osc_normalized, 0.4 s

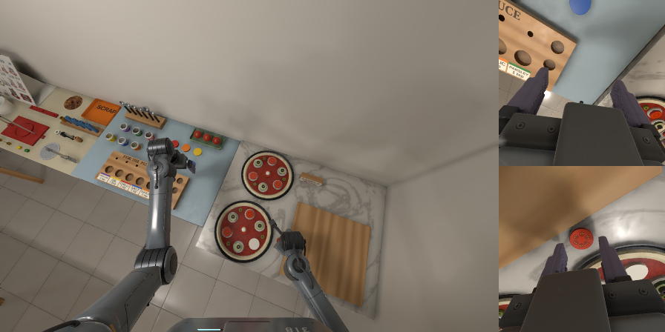R 211 -147 883, 0 0 -100, -76 65 0, 49. L 510 303 1007, 0 0 -100, 0 -100 0, 94. Base. Head 0 68. Camera 217 0 1782, 37 0 -93, 0 -100 0

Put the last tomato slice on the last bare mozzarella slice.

[0.006, -0.001, -0.066, 0.000, -0.013, 0.002, -0.03, 0.000, 0.000, 0.000, 0.000, 0.000, 0.000, -1.00, 0.000, 0.000, 0.000, 0.000, 0.000]
